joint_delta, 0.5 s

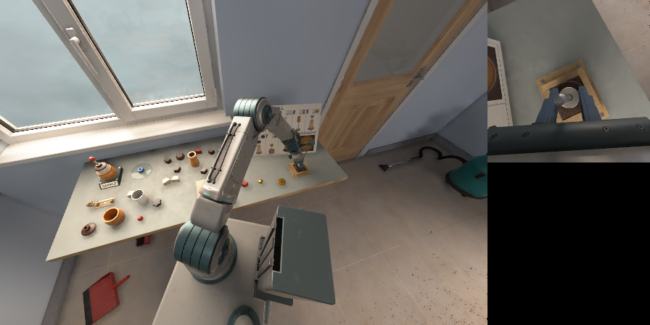R joints 99 60 -21 85 -21 25 -97, -272 -556 58, -50 -7 -87, -13 99 0, 29. Torso joints 586. Base. Head -78 52. Camera -61 76 791, 12 -61 -78, -98 -20 0

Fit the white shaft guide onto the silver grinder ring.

R472481490531499497517526 B500500500
